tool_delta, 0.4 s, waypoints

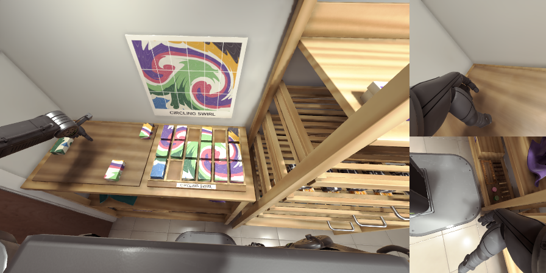R 218 975 -54, 32 80 -51, -43 60 68, 81, tips 13 -10 103, 18 89 104, 3 90 105, -11 90 102, -24 88 86. L -533 544 409, 7 99 10, 82 0 -58, 34, tips 13 -7 104, 13 -71 105, 5 -37 62, -9 -34 55, -18 -33 50. Base. Camera 1487, 0 80 60, 100 0 0

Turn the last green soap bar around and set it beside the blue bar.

R500500500t500500500i500500500r500500500l500500500 L412399498511508439500t500500500i500500500m500500499r500500500l500500500 B500500500
